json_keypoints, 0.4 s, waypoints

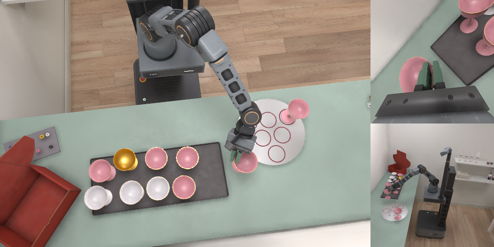R 626 245 174, 70 -25 -67, -51 -83 -23, 8. Base. Camera 741 37 1165, -26 3 -96, 11 99 0
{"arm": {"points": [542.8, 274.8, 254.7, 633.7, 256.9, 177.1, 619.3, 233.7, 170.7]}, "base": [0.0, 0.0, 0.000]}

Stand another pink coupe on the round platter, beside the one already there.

{"arm": {"points": [473.7, 397.3, 250.8, 564.7, 405.9, 172.4, 560.4, 386.9, 167.8]}}
